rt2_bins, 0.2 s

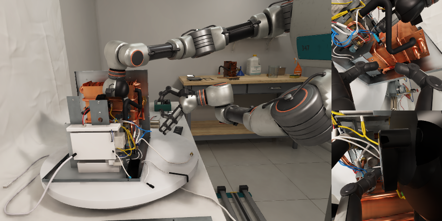R 778 -183 247, 15 -10 -98, 98 -8 16, 19, tips 0 -19 145, 23 104 128, 0 18 147, -23 103 129. L 611 -193 280, 94 -28 -20, -1 -59 81, 27, tips 0 23 129, 23 -102 130, 0 -22 131, -23 -102 129. Base. Camera 662 614 475, -9 -96 -26, -99 10 -3

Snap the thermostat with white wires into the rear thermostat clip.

0 128 129 131 128 128 128 218 128 128 128 128 128 128 128 128 128 128 128 128 128 128 128 128 128 128 200 128 128 128 128 128 128 128 128 128 128 128 128 128 128 128
